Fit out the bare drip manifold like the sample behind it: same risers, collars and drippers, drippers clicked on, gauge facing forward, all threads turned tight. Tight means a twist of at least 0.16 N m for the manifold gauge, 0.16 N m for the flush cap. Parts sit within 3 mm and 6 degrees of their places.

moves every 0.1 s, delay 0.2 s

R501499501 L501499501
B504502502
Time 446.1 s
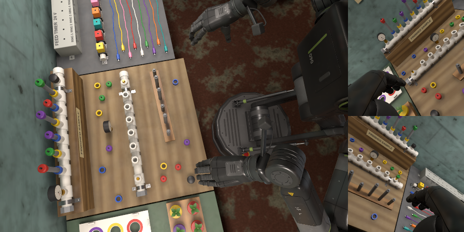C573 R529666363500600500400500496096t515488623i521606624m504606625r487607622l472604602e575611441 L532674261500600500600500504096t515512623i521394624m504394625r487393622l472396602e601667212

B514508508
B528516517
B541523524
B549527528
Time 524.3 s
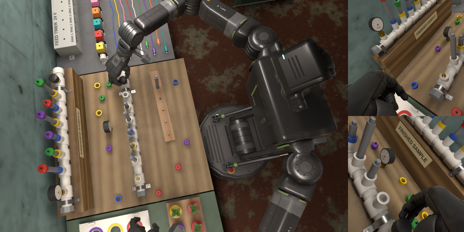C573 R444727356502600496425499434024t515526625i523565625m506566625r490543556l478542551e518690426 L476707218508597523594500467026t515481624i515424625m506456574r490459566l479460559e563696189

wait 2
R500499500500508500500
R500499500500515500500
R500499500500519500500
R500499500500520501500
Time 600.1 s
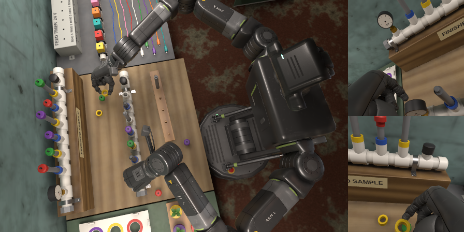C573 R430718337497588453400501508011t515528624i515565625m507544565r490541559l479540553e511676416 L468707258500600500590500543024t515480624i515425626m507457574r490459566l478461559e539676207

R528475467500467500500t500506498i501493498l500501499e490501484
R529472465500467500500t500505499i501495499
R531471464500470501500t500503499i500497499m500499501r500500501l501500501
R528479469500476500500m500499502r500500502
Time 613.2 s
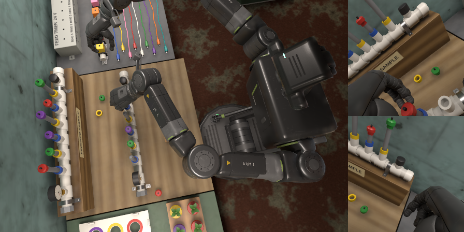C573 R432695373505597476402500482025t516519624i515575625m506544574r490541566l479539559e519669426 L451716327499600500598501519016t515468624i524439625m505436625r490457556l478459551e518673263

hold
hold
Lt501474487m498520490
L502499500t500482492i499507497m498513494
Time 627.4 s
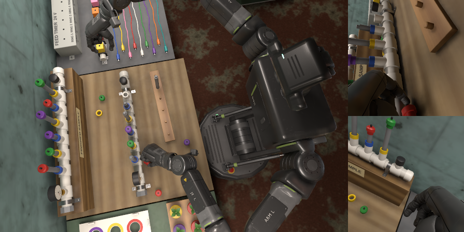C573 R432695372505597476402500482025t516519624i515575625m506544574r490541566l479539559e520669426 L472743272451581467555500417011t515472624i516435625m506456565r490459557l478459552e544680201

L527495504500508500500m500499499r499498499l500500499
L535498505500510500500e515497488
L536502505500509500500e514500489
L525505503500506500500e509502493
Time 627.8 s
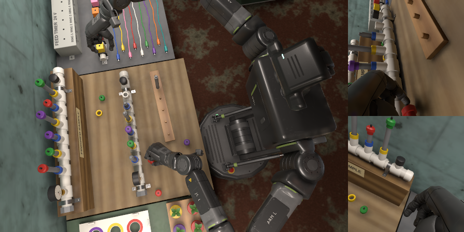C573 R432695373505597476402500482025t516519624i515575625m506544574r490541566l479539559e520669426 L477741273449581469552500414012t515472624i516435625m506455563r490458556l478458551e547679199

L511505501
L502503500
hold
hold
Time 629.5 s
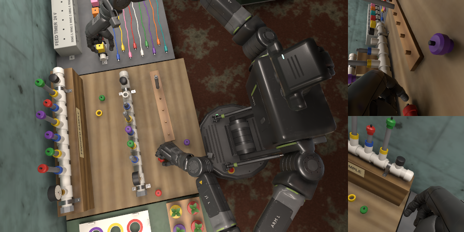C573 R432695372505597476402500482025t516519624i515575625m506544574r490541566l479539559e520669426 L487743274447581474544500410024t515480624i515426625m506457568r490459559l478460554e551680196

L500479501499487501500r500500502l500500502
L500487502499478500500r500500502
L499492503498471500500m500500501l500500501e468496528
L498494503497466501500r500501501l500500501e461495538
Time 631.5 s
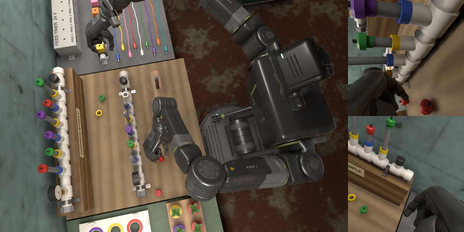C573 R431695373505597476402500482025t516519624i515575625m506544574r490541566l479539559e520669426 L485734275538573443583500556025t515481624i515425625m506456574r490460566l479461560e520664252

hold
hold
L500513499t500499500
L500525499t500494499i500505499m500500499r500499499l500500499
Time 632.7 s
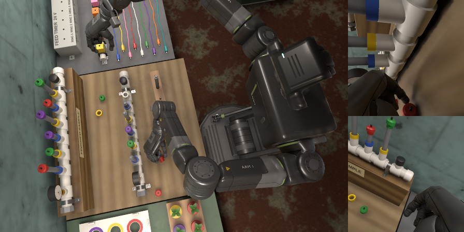C573 R432695373505597476402500482025t516519624i515575625m506544574r490541566l479539559e520669426 L485743275538573443583500556014t515474625i515432625m506457575r490460566l479461560e519671252

Lt501496499i501505499m500500499r500500499
L501495499503500503500t501491497i502510497m500500497r500500497l501500498
L502489498508499507500t501487496i502513496l501500497
L502484498515499512500m500500497r500500497
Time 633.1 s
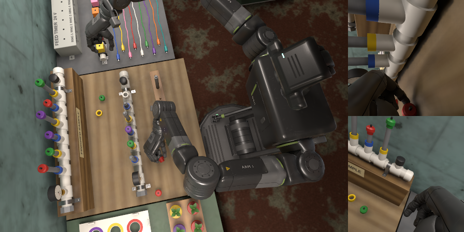C573 R432695373505597476402500482025t516519624i515575625m506544574r490541566l479539559e520669426 L485743275538573443583500556011t515472625i515435626m506457574r490460566l478461559e519671252

L503485498521499516500t501486496i502513496m500500497r500500497l501500497
L503488498525498519500i502513496m500500497r500500497
L504491498526498520500m500500497r500500497l500499498e518493451
L504492499527498520500m500500497r500500497l500500498e520498452
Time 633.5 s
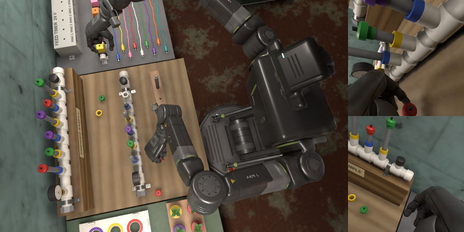C573 R432695372505597476402500482025t516519624i515575625m506544574r490541566l479539559e520669426 L485739275522591464582502557010t515471624i516436626m506456570r490460561l479461555e523666238

L504494500526498520500e521503454
L503495500526498520500m500500497r500499497l500499498e522510456
L504498500526498520500e523515458
L504498501526498520500m500500497e523520462
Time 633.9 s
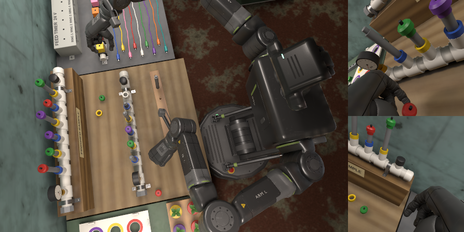C573 R432695372505597476402500482025t516519624i515575625m506544574r490541566l479539559e520669426 L485737276500600494580503560010t515471624i515436626m507456567r490460559l479461553e529666224

L504500502527498520500e524525464
L503502502527498520500m500499498r499499499l500499499e525530466
L503504502526498520500
L503507501524498519500
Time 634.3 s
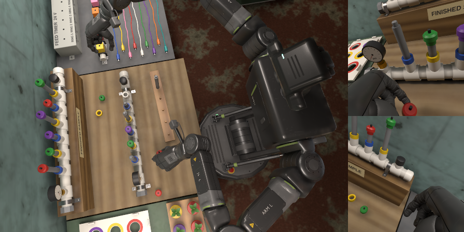C573 R432695372505597476402500482025t516519624i515575625m506544574r490541566l479539559e520669426 L485737278474592528577502563010t515471624i515436625m507456564r490459557l479459552e537673209

L503511501521499517500m500499500r500498499
L502510500515499512500
L502505500508500506500
L501500500
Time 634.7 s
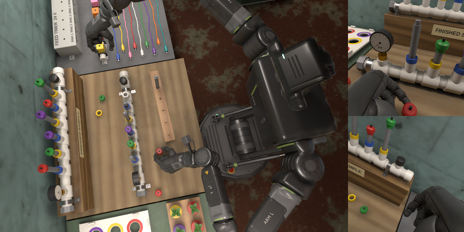C573 R432695372505597476402500482025t516519624i515575625m506544574r490541566l479539559e520669426 L485740280453570554576500565011t515471624i515436626m507455563r490457556l478458551e548689198

hold
hold
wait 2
L501500500
L501502500
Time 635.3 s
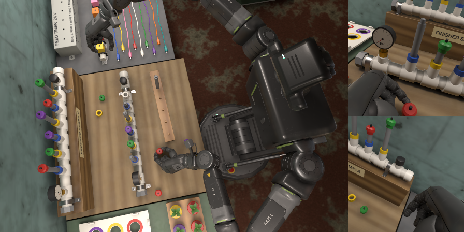C573 R432695372505597476402500482025t516519624i515575625m506544574r490541566l479539559e520669426 L485740280452568556576500565011t515471624i515435626m507455563r490457556l478458551e549691197

L501505500
L501506499
L501506499e501510501
L501506499e502512500
L501504499e502510500
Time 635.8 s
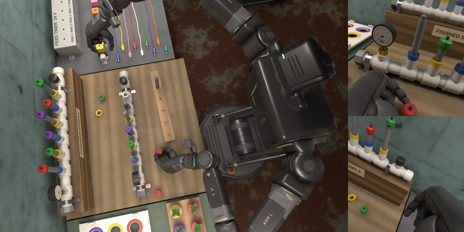C573 R432695372505597476402500482025t516519624i515575625m506544574r490541566l479539559e520669426 L485742280452568555576500565011t515471624i515435626m507455563r490457556l478458551e549692197

hold
L501499500
hold
hold
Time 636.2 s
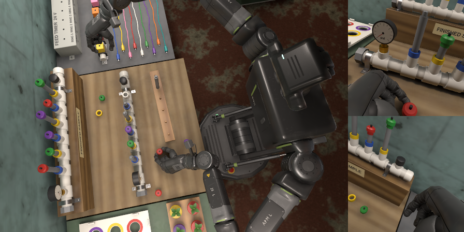C573 R432695372505597476402500482025t516519624i515575625m506544574r490541566l479539559e520669426 L485743280452568556576500565011t516471624i515435626m507455563r490457556l478458551e550695197

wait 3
L500498499t499489497i502512496
Lt500495499i501505499
Lt500501500i500499500
hold
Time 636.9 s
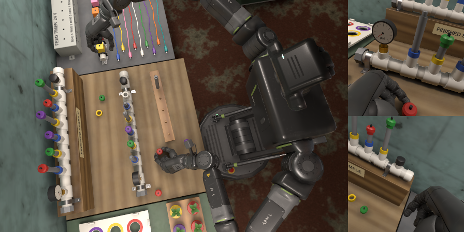C573 R432695372505597476402500482025t516519624i515575625m506544574r490541566l479539559e520669426 L485743280452568555576500565011t516471624i516435625m507455563r490457556l478458551e549695197

Lt501502500i500499500
Lt500502500i500498500
Lt500504500i500495500
Lt500508500i500492500m500501505r500501502l500501501
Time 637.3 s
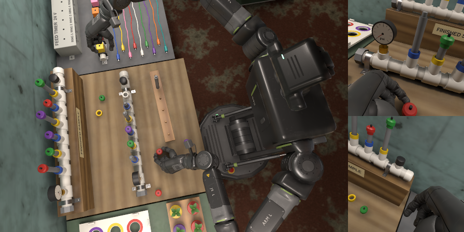C573 R432695372505597476402500482025t516519624i515575625m506544574r490541566l479539559e520669426 L485743280452568555576500565014t516473624i515433626m507455563r490457556l478458551e549695197

Lt499507500m500501506r500502506l501502505
L501494500m500500506r500502504l500501504
L502484500m500500506r500502506l500500504
L502475500m500501505r500501505l500501504
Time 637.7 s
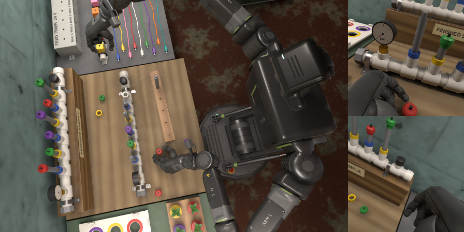C573 R432695372505597476402500482025t516519624i515575625m506544574r490541566l479539559e520669426 L485743280452568555576500565025t516480624i515425626m507456568r490458559l478460554e549695197

L501473499r500501505e500484499
L501478500m500500502r500500502l501501503e499486500
Lr500500501e499491500
hold
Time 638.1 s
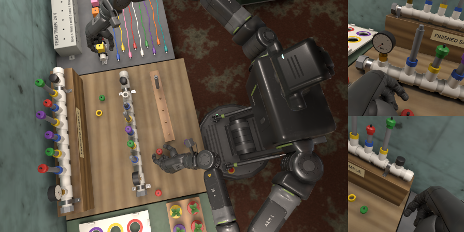C573 R432695372505597476402500482025t516519624i515575625m506544574r490541566l479539559e520669426 L485736280452568555576500565025t515481624i515425626m507457573r490460565l478461558e550691196

L501499499
hold
hold
Lt500503500i500496500m499501503
Lt499512501i502486501m499497520
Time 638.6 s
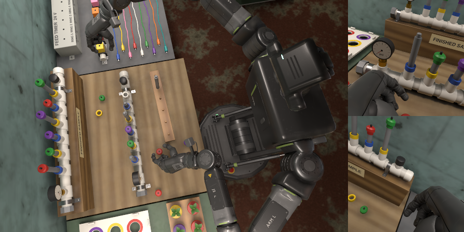C573 R432695372505597476402500482025t516519624i515575625m506544574r490541566l479539559e520669426 L485733280452568555576500565026t515481624i515425626m507456574r490460566l479461560e550689196

Lt500522501i505479501m498479541
Lt500526499i507479499m500446545
Lt500519497i506483497m500445528
Lm502459509
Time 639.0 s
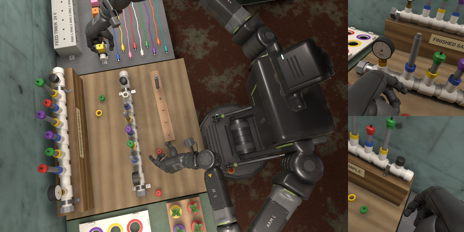C573 R432695372505597476402500482025t516519624i515575625m506544574r490541566l479539559e520669426 L485733280452568555576500565068t515502625i520404627m504435617r490460566l479461560e550689196

Lm501483500
hold
L501499500499500500500t500493501i500506501m500502499
L500499501491503495500t500487501i500512501m500509500
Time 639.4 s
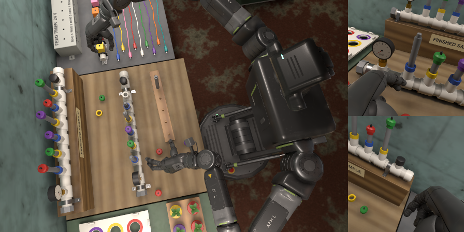C573 R432695372505597476402500482025t516519624i515575625m506544574r490541566l479539559e520669426 L485733280452568555576500565096t515512623i523394624m506395625r490460566l479461560e550689196

L498499502482506488500t500483501i500515501m500512500
L497498503475509483500t500486500i501512500m500513500e477464521
L497499504473510482500t500486500i501512500m500512500
L497499504473510482500t500486500i500512500m500512500
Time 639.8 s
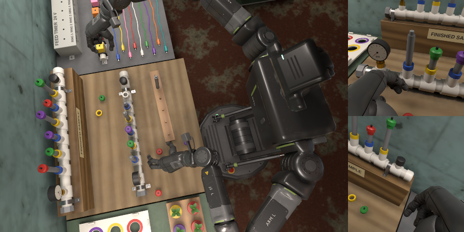C573 R432695372505597476402500482025t516519624i515575625m506544574r490541566l479539559e520669426 L485733280461579547579502561075t515497624i523408625m506405625r490460566l479461560e547685198

L498500504473509482500t500494500i500512500m500512500
L497501504474509483500t500496500i500505500m500511500e475474536
L498502504476508485500t500498500i500504500m500505500e478478535
L499501503484506489500m500504500
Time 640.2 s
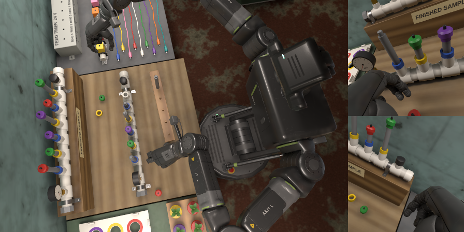C573 R432695373505597476402500482025t516519624i515575625m506544574r490541566l479539559e520669426 L484735281490598514587502548046t515484624i524424625m506422625r490460566l479461560e535670212

Lt501500500m500501500
L501499499t501495500i500504500m500504500r500500499l500500499
Lt501500500i500501500m501500500r500500501l501500500
Lt500495500i500502500m500502500r500500499l500500499
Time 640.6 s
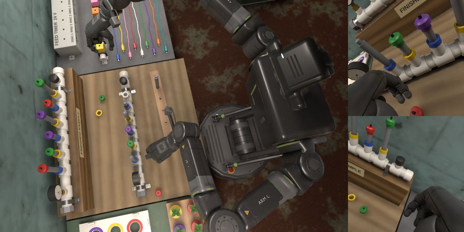C573 R431695373505597476402500482025t516519624i515575625m506544574r490541566l479539559e520669426 L484735281500600500590500544042t515482624i524425625m506425625r490460566l479461560e531667219

Lt500501500i500498500m500499500r500500501l500500501
hold
L500500500
hold
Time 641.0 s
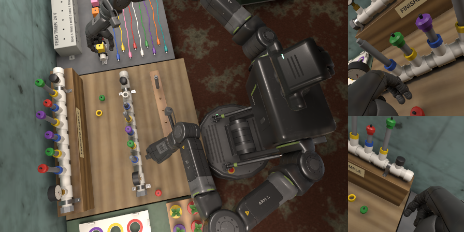C573 R432695372505597476402500482025t516519624i515575625m506544574r490541566l479539559e520669426 L484735281500600500590500544038t515480624i524427625m506426625r490460566l479461559e532667219

hold
hold
L502508499t500498500i500502500m500502500
L502516498t500495500i500503500r500500499l500500499
L502519498t501484497i499508499m500507498r500500497l500500498
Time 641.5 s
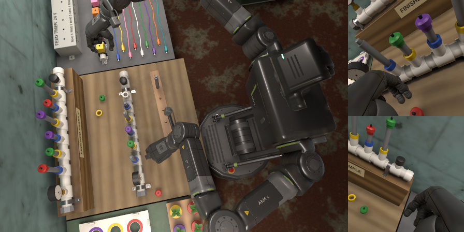C573 R432695373505597476402500482025t516519624i515575625m506544574r490541566l479539559e520669426 L484735281500600500590500544040t515481624i524425625m506426625r490460567l479461560e531667219

L501512499t500497500i500504500m500504500r500500499l501500500
L501506499t499498500i500504500m500504500r500500501
Lt499501501i500503500m500503501l500500501
Li500505500m500504501
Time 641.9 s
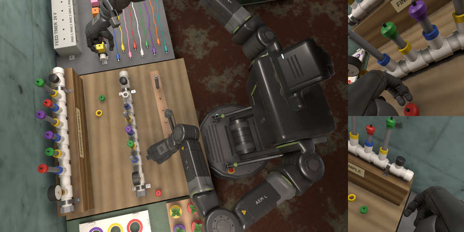C573 R431695372505597476402500482025t516519624i515575625m506544574r490541566l479539559e520669426 L484741281500600500590500544024t516471623i523432625m506431624r490460565l479461559e531671219

Lt500498500i500504500m500504500
Lt500497500i500504500m500505500
Lt500501500i501500500m500505500
Lt501490498i499505499m500505498r500500499l501500499
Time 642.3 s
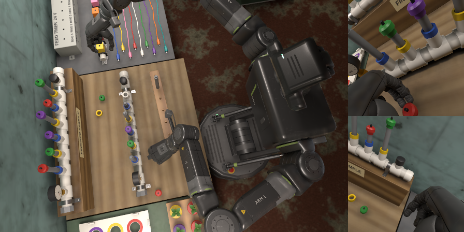C573 R432695373505597476402500482025t516519624i515575625m506544574r490541566l479539559e520669426 L484742281500600500590500544022t515472624i524435625m506435626r490460566l478461560e530671219

Lt502476492i498511496m500510495r500500497l501500497
L501497500t502475491i498511496
L502486503t502478492r500500497l501500497
L502474509500501500500t502477492i498511496m499511495r500500497l501500497e499485508
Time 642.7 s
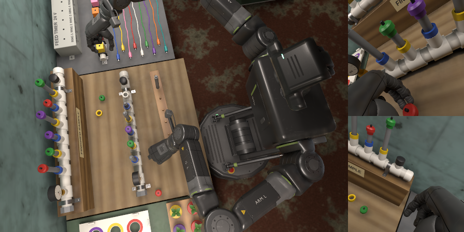C573 R432695373505597476402500482025t516519624i515575625m506544574r490541566l479539559e520669426 L484742281500600500590500544018t515471624i523437625m506437625r490460564l479461558e530671219

L504466524500503501500t502478492i498512496r500500497e495479518
L506465540500505500500r500500497l500500498e489480530
L508469552500506500500r500500497l500500498e485484540
L507474556500506500500e485485545
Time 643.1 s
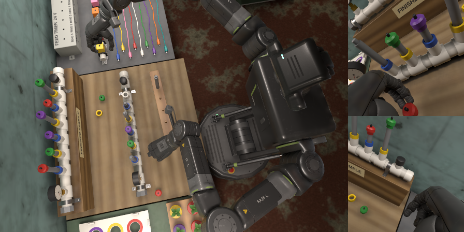C573 R432695372505597476402500482025t516519624i515575625m506544574r490541566l479539559e520669426 L485733287499600500591501542018t515470624i523437625m505437625r490460561l480461555e529664225

L501476557500507500500r500499498l500499498
L493477555500507500500
L478476549500507500500
L465475540500507500500t501478492r499499499l500499499
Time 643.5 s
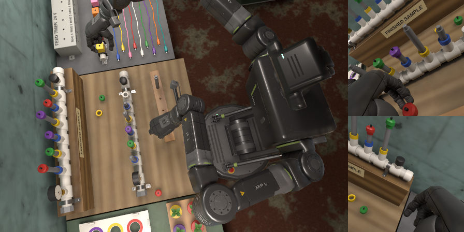C573 R432695373505597476402500482025t516519624i515575625m506544574r490541566l479539559e520669426 L486723308500600500594500534018t515470624i523437625m505437625r491460558l479460552e524660242

L453476527501507501500t502476492i498513496
L447478517501507501500t502473489i498515495m500513494r499499499l500499499e493512525
L442480510501506501500t503470487i498516494m500515493r500499499l500499499
L445484507500505501500t503468486i498517493r500498499
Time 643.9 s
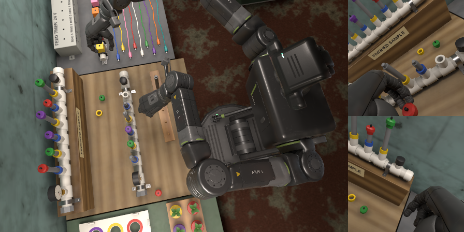C573 R431695373505597476402500482025t516519624i515575625m506544574r490541566l479539559e520669426 L475715322500600499597500526018t515470624i523437625m505437625r490459557l479459551e522659252

L456492504500503501500t503469486m500516492
L471502503500502501500
L485505500
hold
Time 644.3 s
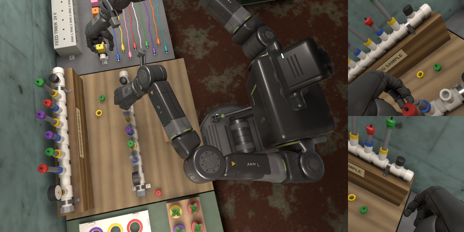C573 R431695373505597476402500482025t516519624i515575625m506544574r490541566l479539559e520669426 L453710326501600500598499519017t514469623i524438625m506437625r490457556l478458551e520665264

hold
hold
hold
hold
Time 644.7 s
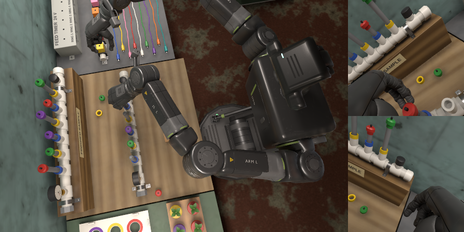C573 R432695372505597476402500482025t516519624i515575625m506544574r490541566l479539559e520669426 L450711326500600500598500519017t514469623i524438625m506437625r490457556l478458550e520666264

hold
L502499499
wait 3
Lt505469486
L502500500
L502501500
L502504500
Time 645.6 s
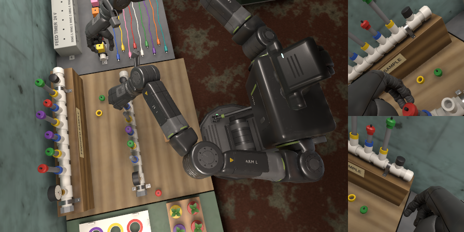C573 R432695373505597476402500482025t516519624i515575625m506544574r490541566l479539559e520669426 L450711326500600500598500519017t514469623i524438625m506437625r490457556l478458550e520666264

L501505499
L501506499
L501505499
L502505499
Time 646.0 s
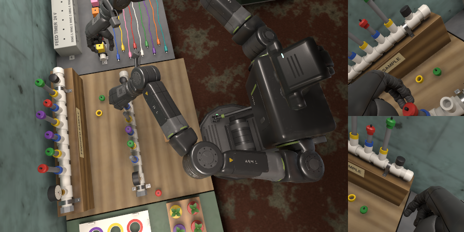C573 R432695373505597476402500482025t516519624i515575625m506544574r490541566l479539559e520669426 L451713327500600500598500519017t515469623i525437625m506437625r490457556l478458550e519666264

L502505499
L501505499
L501506499
L501508500
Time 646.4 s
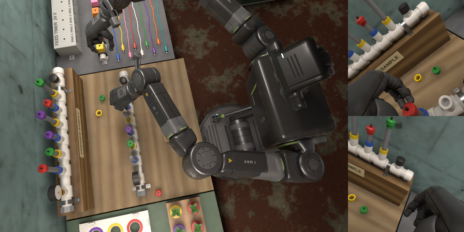C573 R432695373505597476402500482025t516519624i515575625m506544574r490541566l479539559e520669426 L451715326500600500598500519017t515469623i525437625m506437625r490457556l478458550e519668264

L502510500
L502512500e498512500
L502515499
L502517500
